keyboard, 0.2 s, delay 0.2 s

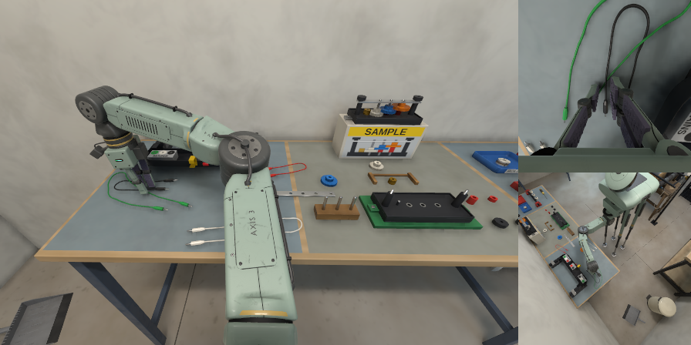R -342 417 473, 6 100 0, -7 0 100, 19. Base. Head 0 38. Camera 441, 0 61 79, 100 0 0

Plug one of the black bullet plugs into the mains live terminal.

> d8 f1 w2
